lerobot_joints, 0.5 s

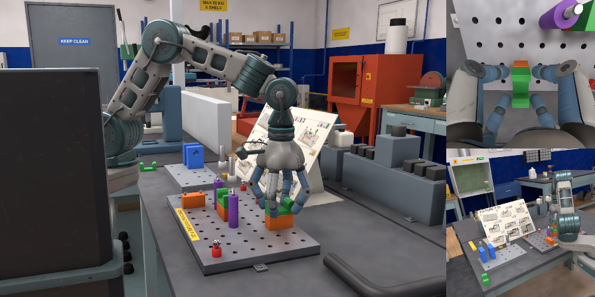R joints 46 74 28 93 0 59 -79, -35 -483 81, 0 0 -100, 75 -66 0, 56, tips 0 -38 157, 38 0 157, 0 37 157, -37 0 157. Torso joints 581. Base. Camera -790 -143 401, 94 -25 -22, -26 -96 -1
{"j1.pos": 46.0, "j2.pos": 74.2, "j3.pos": 27.9, "j4.pos": 92.6, "j5.pos": -0.4, "j6.pos": 59.4, "j7.pos": -78.9, "grip.pos": 35, "thumb_x.pos": 0.0, "thumb_y.pos": -38.0, "thumb_z.pos": 157.0, "index_x.pos": 38.2, "index_y.pos": 0.0, "index_z.pos": 157.2, "middle_x.pos": 0.0, "middle_y.pos": 37.4, "middle_z.pos": 157.2, "ring_x.pos": -37.5, "ring_y.pos": 0.0, "ring_z.pos": 157.1, "t1.pos": 580.8, "forward.pos": 0.0, "left.pos": 0.0, "turn_left.pos": 0.0}

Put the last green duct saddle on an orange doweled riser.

{"j1.pos": 46.3, "j2.pos": 73.9, "j3.pos": 26.4, "j4.pos": 92.0, "j5.pos": -0.4, "j6.pos": 61.5, "j7.pos": -78.8, "grip.pos": 42, "thumb_x.pos": 0.0, "thumb_y.pos": -43.0, "thumb_z.pos": 156.9, "index_x.pos": 42.6, "index_y.pos": 0.0, "index_z.pos": 157.2, "middle_x.pos": 0.0, "middle_y.pos": 42.9, "middle_z.pos": 157.1, "ring_x.pos": -43.0, "ring_y.pos": 0.0, "ring_z.pos": 157.1, "t1.pos": 580.9, "forward.pos": -0.1, "left.pos": 0.0, "turn_left.pos": 0.0}
